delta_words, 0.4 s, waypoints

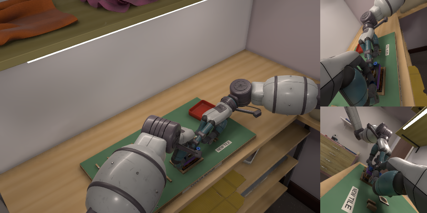R 124 775 733, -46 79 -39, -62 -61 -50, 0, tips 45 96 117, 40 136 150, 8 50 80. L 48 737 627, 0 100 1, -38 1 -92, 0, tips 25 -45 132, 27 -72 135, 9 -55 79. Base. Camera 799, -2 63 78, 100 3 0

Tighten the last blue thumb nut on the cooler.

R right 1 down 11 away 1 tipaway 2 tipright 2t500500500i498473506m500500500 L away 3 cw 14t502485492i504517491m500498499
